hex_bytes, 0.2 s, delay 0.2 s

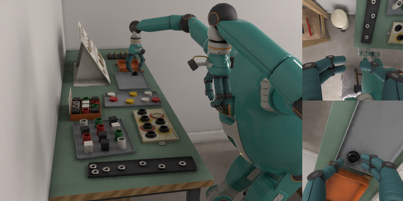R -79 612 1849, -1 100 0, -78 -1 -62, 41, tips 0 -30 146, 12 28 147, -12 29 147. L 181 384 869, 0 100 0, -19 0 98, 29, tips 0 23 129, 12 -22 131, -12 -22 131. Base. Camera 651, 1 40 92, 100 -2 0

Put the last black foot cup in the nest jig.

800800800800800800ABF800800800800800800800800800800800800800800800C66800800800800800800800800800800800800
